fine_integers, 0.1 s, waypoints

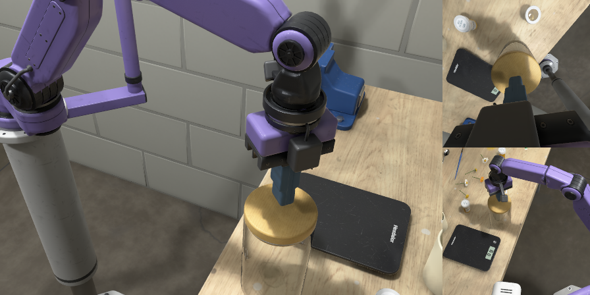R 476 332 216, 0 0 -100, 0 -100 0, 0. Camera 853 107 664, -71 26 -65, 34 94 0
47592,33172,21623,-31403,-16,-38,0

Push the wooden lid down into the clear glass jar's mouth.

47578,33189,19923,-31414,-15,4,48
